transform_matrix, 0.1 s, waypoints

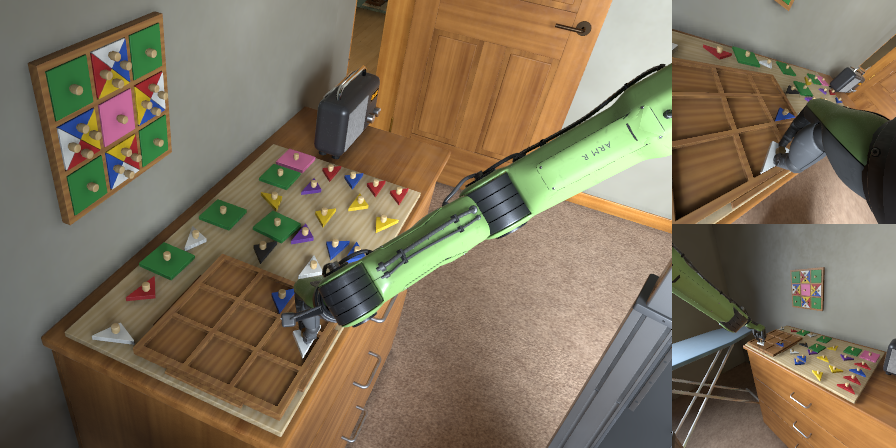R 366 -541 70, -2 -3 -100, -57 -82 4, 4, tips 15 33 124, 16 59 125, 6 44 72, -10 40 64. Base. Camera 900 -165 802, -66 -43 -61, -61 78 11
matrix: 0.821 -0.571 -0.019 0.366 -0.571 -0.820 -0.032 -0.541 0.003 0.038 -0.999 0.070; gripper: 0.004; thumb: 0.015 0.033 0.124; index: 0.016 0.059 0.125; middle: 0.006 0.044 0.072; ring: -0.010 0.040 0.064
base: 0.000 0.000 0.000

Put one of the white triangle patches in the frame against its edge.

matrix: 0.813 -0.582 0.003 0.367 -0.582 -0.813 -0.026 -0.540 0.018 0.019 -1.000 0.050; gripper: 0.000; thumb: 0.015 0.036 0.124; index: 0.016 0.057 0.125
